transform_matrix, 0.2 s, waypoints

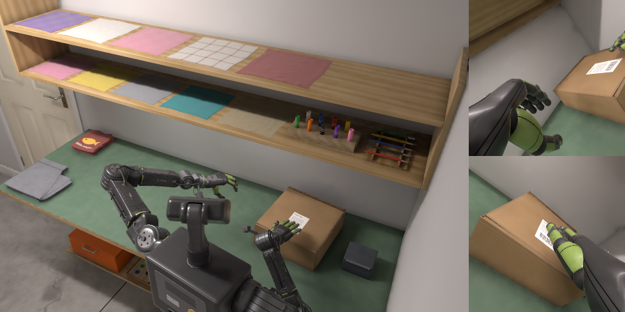R 484 -30 132, 27 1 -96, 96 3 27, 28, tips 55 104 74, 27 143 97, 4 151 105, -18 145 98, -40 123 85. L 531 266 222, 41 -28 -87, -73 47 -50, 51, tips 15 -14 125, 21 -80 126, 4 -80 126, -12 -81 122, -28 -83 109. Base. Camera -555 -539 1384, 66 47 -58, 58 -81 0
right matrix: -0.026 0.962 0.273 0.484 1.000 0.025 0.006 -0.030 -0.001 0.273 -0.962 0.132; gripper: 0.028; thumb: 0.055 0.104 0.074; index: 0.027 0.143 0.097; middle: 0.004 0.151 0.105; ring: -0.018 0.145 0.098; little: -0.040 0.123 0.085
left matrix: -0.549 -0.728 0.411 0.531 -0.836 0.474 -0.276 0.266 0.006 -0.495 -0.869 0.222; gripper: 0.051; thumb: 0.015 -0.014 0.125; index: 0.021 -0.080 0.126; middle: 0.004 -0.080 0.126; ring: -0.012 -0.081 0.122; little: -0.028 -0.083 0.109
base: 0.000 0.000 0.000

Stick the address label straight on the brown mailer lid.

right matrix: -0.051 0.941 0.336 0.490 0.999 0.052 0.006 -0.081 -0.012 0.336 -0.942 0.159; gripper: 0.030; thumb: 0.056 0.104 0.075; index: 0.027 0.142 0.098; middle: 0.004 0.154 0.102; ring: -0.018 0.144 0.098
left matrix: -0.559 -0.718 0.415 0.531 -0.829 0.485 -0.278 0.266 -0.001 -0.500 -0.866 0.222; ring: -0.012 -0.080 0.122; little: -0.028 -0.082 0.109
